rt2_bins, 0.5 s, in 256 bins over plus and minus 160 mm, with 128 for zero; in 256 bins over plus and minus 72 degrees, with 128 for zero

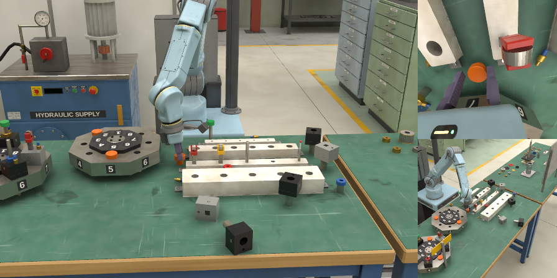R 514 -28 37, 0 18 -98, 100 1 1, 42. Base. Camera 1801 0 655, -92 4 -40, 5 100 0

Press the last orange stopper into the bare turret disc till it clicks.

0 128 128 128 128 128 127 177 128 128 128
